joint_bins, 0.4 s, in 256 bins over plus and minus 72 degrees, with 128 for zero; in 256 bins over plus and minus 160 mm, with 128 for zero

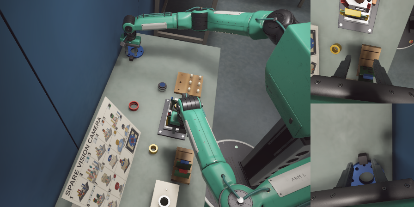R joints 43 52 -38 47 63 -80 98, 606 -676 59, 0 1 -100, 92 -40 0, 42. L joints 82 12 -100 101 -101 79 -24, 482 -57 172, 0 -2 -100, -91 41 -1, 52. Torso joints 803. Base. Camera 724 383 1115, -14 -54 -83, -98 21 3

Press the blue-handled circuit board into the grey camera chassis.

128 128 128 128 128 128 128 97 128 147 123 139 125 124 121 120 127 128 128 128
